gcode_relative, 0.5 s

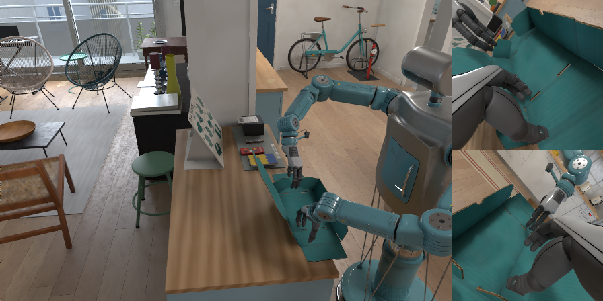R 531 -51 967, 7 -1 -100, -2 100 -1, 62, tips 15 8 124, 21 85 126, 4 85 126. L 532 159 891, 13 0 -99, -8 100 -1, 62, tips 15 -8 124, 21 -85 126, 4 -86 125. Base. Camera 877 1012 1737, -7 -86 -50, -100 9 -2

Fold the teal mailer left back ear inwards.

T1 G91 G1 X10.4 Y18.7 Z-74.2 A-0.9 B3.4 C0.0 S62.8
T2 G91 G1 X58.3 Y94.4 Z3.2 A-2.3 B-5.0 C12.0 S62.5
